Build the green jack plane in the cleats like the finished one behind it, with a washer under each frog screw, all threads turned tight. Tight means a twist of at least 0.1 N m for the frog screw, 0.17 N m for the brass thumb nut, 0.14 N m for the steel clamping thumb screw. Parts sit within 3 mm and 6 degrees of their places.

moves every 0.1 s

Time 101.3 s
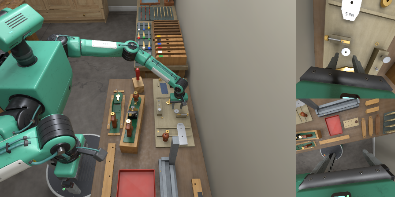C549 R453651309500600500498500400110e369609270 L552768461500600500400500497045e476679503

L498506502
hold
hold
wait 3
L499499502
hold
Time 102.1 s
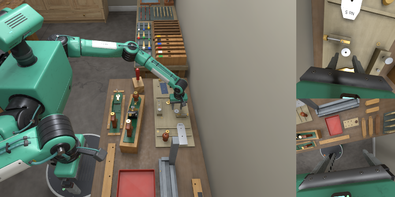C549 R453651309500600500498500400110e369609270 L552769461500600500400500497045e476680503

hold
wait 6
L499505498500501500500
L500511496500502501500
L499512496
L499510499
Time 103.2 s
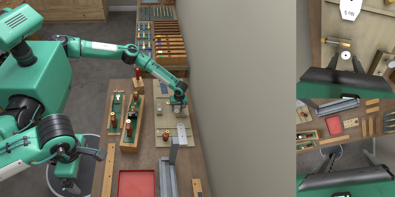C549 R453651309500600500498500400110e369609270 L552773460499600500400499498045e476683499

L499506501
L499504501
hold
L498500501
hold
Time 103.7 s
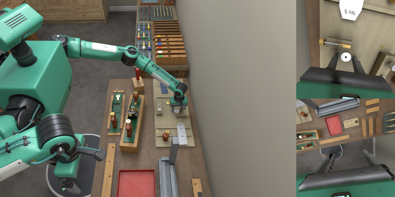C549 R453651309500600500498500400110e369609270 L553775460500600500400500498045e475685498

hold
L498500501500500500480
hold
hold
hold
L498498501
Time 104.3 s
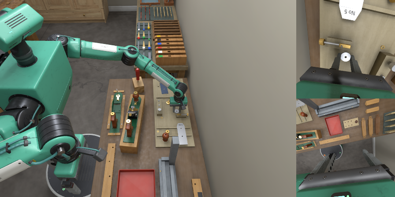C549 R453651309500600500498500400110e369609270 L553775460500600500400500498030e475685499

L497488501
L495474503e502482514
L484462507e499471532
L470456511e494468546
L461457514e488470550
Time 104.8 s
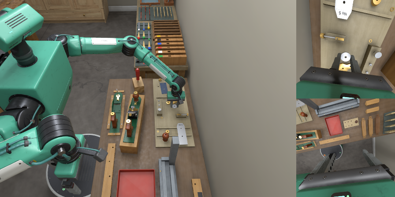C549 R453651309500600500498500400110e369609269 L546761462500600501400500498030e474673513

L457463516e485474547
L453474517e482480544
L448483518e479486542
L445491519e475490542
L443497520e474494538
